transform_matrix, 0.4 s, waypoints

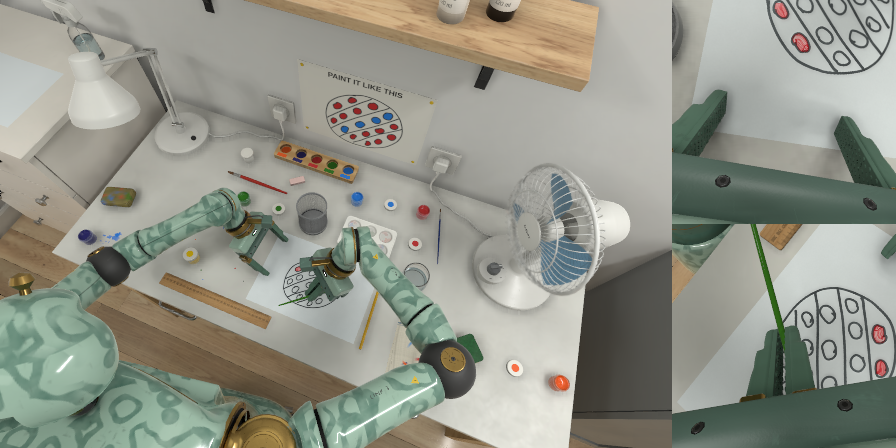R 441 -217 806, -35 42 -84, 76 65 1, 5. L 535 -87 766, -11 -54 -84, -98 20 0, 96. Base. Camera 192 -323 1700, 45 9 -89, 22 -98 1
right matrix: -0.550 0.757 -0.353 0.441 0.632 0.654 0.416 -0.217 0.546 0.006 -0.838 0.806; gripper: 0.005
left matrix: -0.170 -0.979 -0.112 0.535 -0.820 0.204 -0.536 -0.087 0.547 0.000 -0.837 0.766; gripper: 0.096
base: 0.000 0.000 0.000

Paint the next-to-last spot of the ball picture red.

right matrix: -0.550 0.756 -0.354 0.444 0.631 0.655 0.416 -0.209 0.547 0.006 -0.837 0.806; gripper: 0.000
left matrix: -0.169 -0.979 -0.112 0.536 -0.825 0.202 -0.528 -0.087 0.540 0.003 -0.842 0.761
